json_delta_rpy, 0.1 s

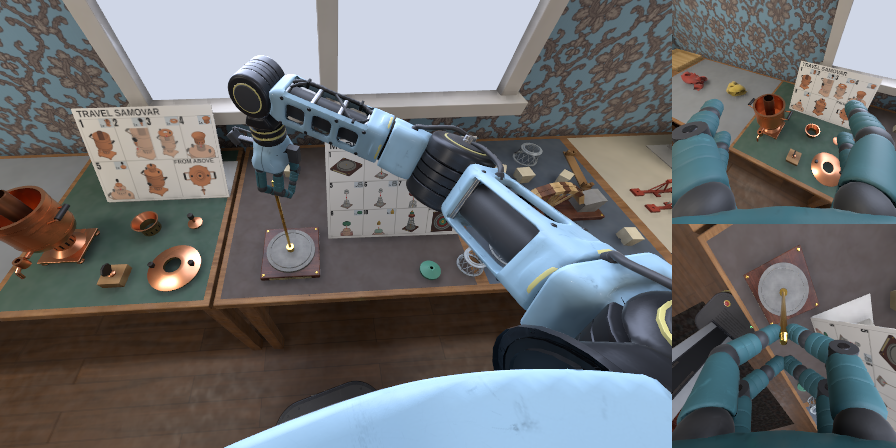R 540 -36 295, 0 0 -100, 78 -62 0, 2, tips 18 -9 130, 19 9 131, -19 5 130, -19 -6 130. L 470 501 509, 91 16 -38, 17 -98 0, 112, tips 19 66 131, 19 -66 131, -19 -66 131, -19 66 131. Base. Head -18 54. Camera 123 -21 721, 56 -18 -81, -31 -95 0

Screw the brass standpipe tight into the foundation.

{"right": {"position": {"x": -0.9, "y": 4.4, "z": -1.0}, "rotation": {"roll": -0.1, "pitch": -0.1, "yaw": -13.0}, "grip": 0.00}}
